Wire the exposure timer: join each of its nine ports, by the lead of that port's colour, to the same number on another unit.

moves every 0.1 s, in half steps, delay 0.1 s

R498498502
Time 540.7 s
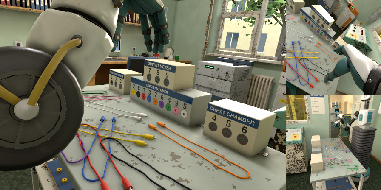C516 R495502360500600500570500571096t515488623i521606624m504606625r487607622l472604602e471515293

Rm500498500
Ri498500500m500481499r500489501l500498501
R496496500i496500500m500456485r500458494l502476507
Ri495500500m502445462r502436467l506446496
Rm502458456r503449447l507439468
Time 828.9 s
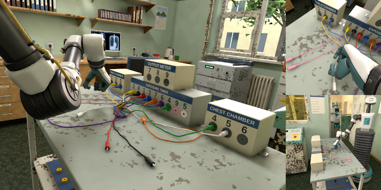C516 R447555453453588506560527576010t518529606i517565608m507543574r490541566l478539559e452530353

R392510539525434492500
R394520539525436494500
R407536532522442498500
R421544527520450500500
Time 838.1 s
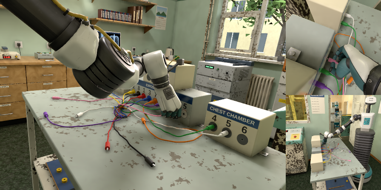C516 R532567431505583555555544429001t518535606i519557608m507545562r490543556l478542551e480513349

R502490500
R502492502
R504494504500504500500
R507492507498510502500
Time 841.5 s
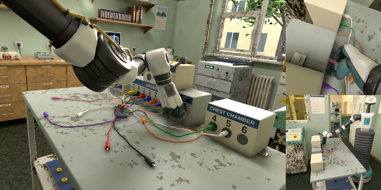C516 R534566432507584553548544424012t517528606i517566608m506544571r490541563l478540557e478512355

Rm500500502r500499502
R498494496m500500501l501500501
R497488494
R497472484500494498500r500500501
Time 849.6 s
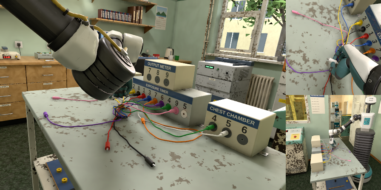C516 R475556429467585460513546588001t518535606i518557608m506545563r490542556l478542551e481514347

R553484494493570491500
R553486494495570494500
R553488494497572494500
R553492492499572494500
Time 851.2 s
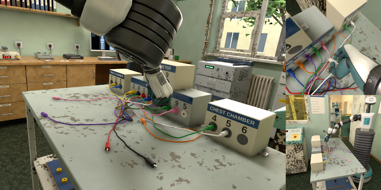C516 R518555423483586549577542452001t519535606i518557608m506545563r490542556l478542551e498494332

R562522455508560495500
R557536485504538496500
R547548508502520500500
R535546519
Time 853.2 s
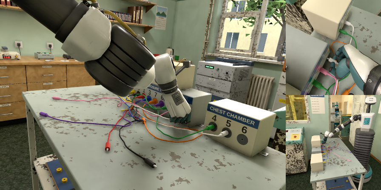C516 R538568422504582557562543434001t518535606i519557608m506545563r490543556l478542551e489508336

R502492502
R500490500
R502490500
hold
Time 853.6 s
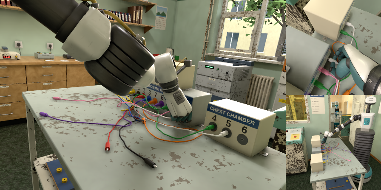C516 R539567423504582557562543434001t518535606i519557608m506545563r490543556l478542551e489508337

R504492502
R504492504500506502500
R503492506497514506500
R503490506496518506500
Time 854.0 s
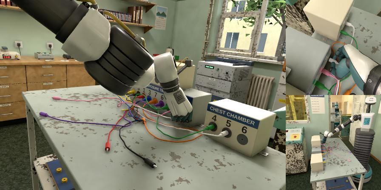C516 R540567423504582557559544432001t517535606i519557608m506545563r490543556l478542551e489508339

R507490507494518505500
R509490509496514504500
R513492511498510504500
R513492511498506502500
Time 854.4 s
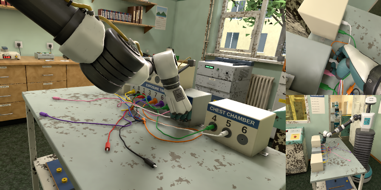C516 R540567424507584553549543425000t516535605i519557608m506545563r490543556l478542551e485509346

R511492509
hold
hold
hold
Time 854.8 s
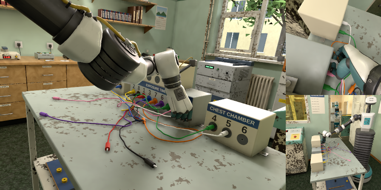C516 R541566425507585552547543423000t515536605i519557608m506545563r490543556l478542551e483509350

R502492500
R496494496
R494494496
hold
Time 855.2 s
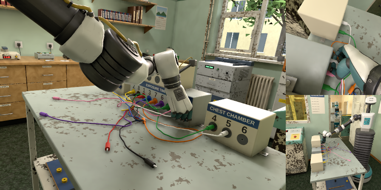C516 R541566424508585553548543423000t516535606i519557608m506545563r490543556l478542551e484509349

hold
Rt504518490i504482488
Rt501506497i501493497
R496494498502500500500t500499500i500501500
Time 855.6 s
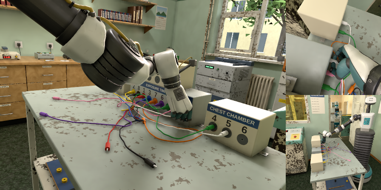C516 R541566424507585552548543423001t516535606i518557608m506545563r490543556l478542551e484509348

Rt499497501i500503500
Rt499495500i500504499
Rt500493500i499507499m500499505r500498504l500499502
Rt501495500m500498507r500499504l501498505
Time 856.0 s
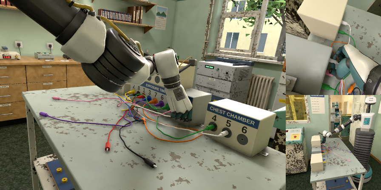C516 R541566424507584553548544424007t516531606i518561608m506545563r490543556l478542551e485509347

Rt501499500i499503500m500499509r500498507l500499504
Rt501501500l500499502
Rm500501504r500500504l500500502
Rr500500502
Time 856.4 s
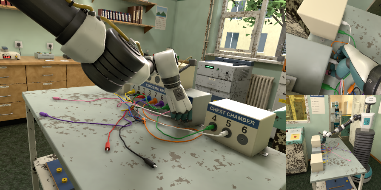C516 R541566424507584553548544424011t517528607i517565608m506543572r490540562l478540555e485509347

Rm500500502r500500502
Rr500500502l500500502
R498494498r500500502
R499490494
R497476486l501500501
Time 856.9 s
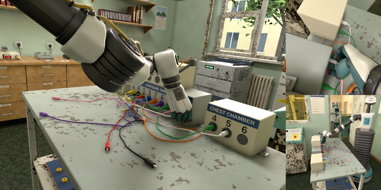C516 R541566424507584553548544424011t517529606i517565608m506543574r490540566l478540558e485509347

R494464479
R482446472498496498500
R464440473496492496500l500499501
R435452488493484491500
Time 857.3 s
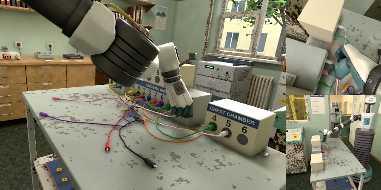C516 R539560421508585553548543424011t517529606i517565608m506543574r490540566l479540559e491504340

R413474509493480489500
R408492522493480491500
R420496525495482492500
R438498521495486494500
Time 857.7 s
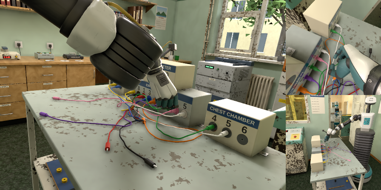C516 R523554422507587549561536429011t517529606i517565608m506543574r490540566l478539560e492504336

R457498514497490494500
R477498506498494496500
R490498501
hold
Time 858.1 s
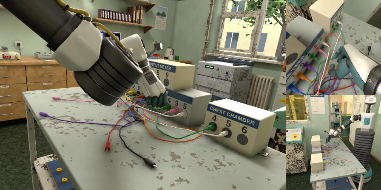C516 R516555424507587548566532432011t517529606i517565608m506543574r490540566l478539560e484513339

hold
hold
B496500500
B484501500
B468502501
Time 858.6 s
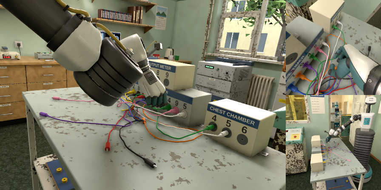C516 R515555424507587548566532432011t517529606i517565608m506543574r490540566l478539560e484513338

B454503502
B446503502
B447503502
B455503501
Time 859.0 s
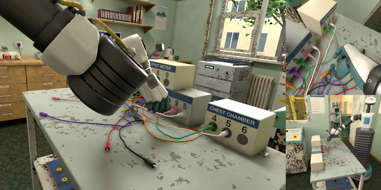C516 R516555408507587548567532433011t517529606i517565608m506543574r490540566l478539560e486512321

B470502501
hold
hold
hold
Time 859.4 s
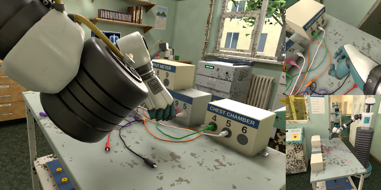C516 R517554393506587549567532433011t517529606i517565608m506543574r490540566l478539560e485514310

hold
hold
hold
hold
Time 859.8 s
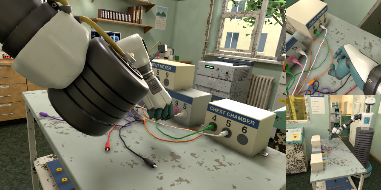C516 R517555397507588548567532433011t517529606i517565608m506543574r490540566l478539560e486513310

hold
hold
hold
R496498500
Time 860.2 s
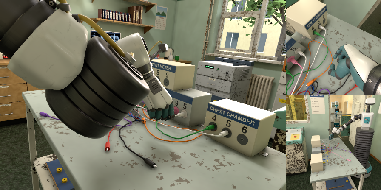C516 R517555395507587548567532433011t517529606i517565608m506543574r490540566l478539560e486513310

R484508505500498498500
R467520509498496496500
R450534516498494496500
R442538519499492494500
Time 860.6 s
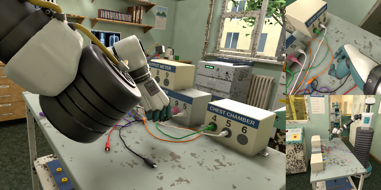C516 R514557396507588548568531434011t517529606i517565608m506543574r490540566l478539560e482517311

R446534519499492494500
R459524513
R479510506500498498500
R492502501
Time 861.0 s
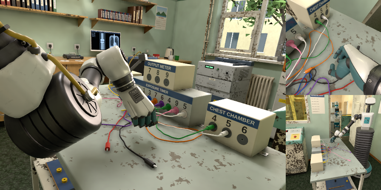C516 R505563400507588547572528436011t517529606i517565608m506543574r490540566l478539560e470526315

hold
hold
R503504508
R508510521
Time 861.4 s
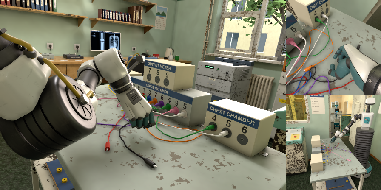C516 R503565400508588547572528437011t517529606i517565608m506543574r490540566l478539560e469526315

R512516529
R511518531
R512522527
R510524523
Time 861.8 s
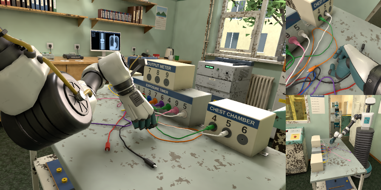C516 R505568405507588547572528437011t517529606i517565608m506543574r490540566l478539560e465526320

R505522514
R499518506
R500512500
R500508498
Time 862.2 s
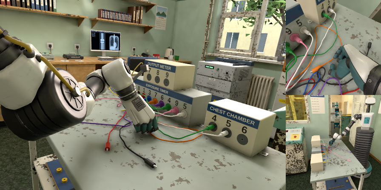C516 R507573409507588547572528437011t517529606i517565608m506543574r490540566l478539560e462526325

hold
hold
hold
Ri500501501
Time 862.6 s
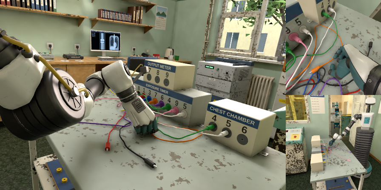C516 R507574409508588547572527437010t517529606i518564607m506543574r490540566l478539560e462526325

hold
R498500496
R499500490i499502501
R500502478
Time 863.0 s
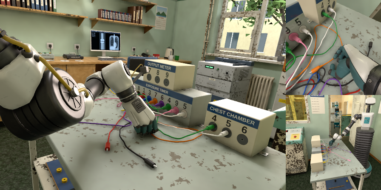C516 R507574409508588547572527437010t517529606i518564607m506543574r490540566l478539560e462526325

R503502466
R504500454
R507500446i499503502
R507502440
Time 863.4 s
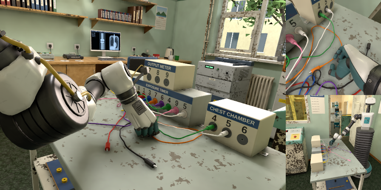C516 R508574405508588547573527437010t517529606i518564607m506543574r490540566l478539560e465527319

R507502438i499504502
R505502438
R505502438
R505502444
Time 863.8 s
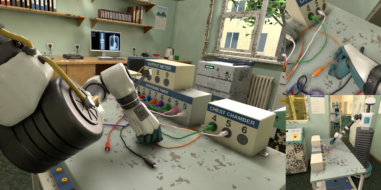C516 R510574393508588547573527437010t517529606i518564608m506543574r490540566l478539560e474525307

R504502452
R501496468
R500484482i499504501
R499470494i499504501
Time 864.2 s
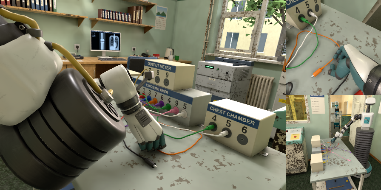C516 R511574384508588547573527437010t517529606i517565608m506543574r490540566l478539560e481521297

R498456500i500501500
R496452500i500498499
R496460500i501497499
R498474500
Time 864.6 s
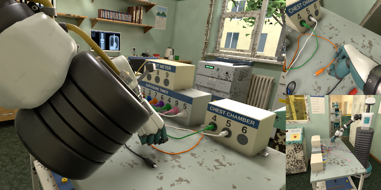C516 R511568383508588547572528437012t517529606i517568609m506543574r490540566l478539560e487516296

hold
hold
hold
hold
hold
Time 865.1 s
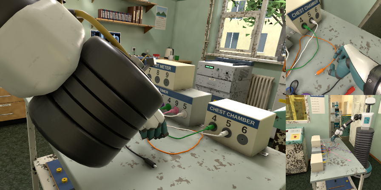C516 R511564383507588547572528437011t517529606i518565608m506543574r490540566l478539560e489513296

hold
R498496502
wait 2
R498498500
hold
R498494500500498500500
R498474502498494498500
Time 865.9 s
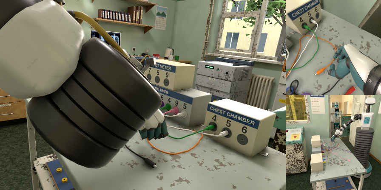C516 R511564383507588547572528437011t517529606i518565608m506543574r490540566l478539560e489513296

R498456502497486494500
R494466505495470490500
R491490509493454483500
R487514515492444479500
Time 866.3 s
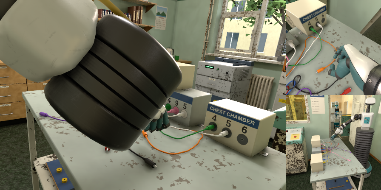C516 R510559384505589546582522447011t517529606i518565608m506543574r490540566l478539560e493508296

R487522517494440475500
R487526515496444478500
R489524511498448480500
R491518509501460484500
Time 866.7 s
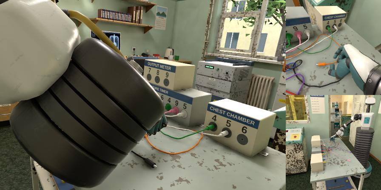C516 R508564387501590543598507483011t517529606i518565608m506543574r490540566l478539560e489513291

R494512505503472488500
R496506504503486494500
hold
hold
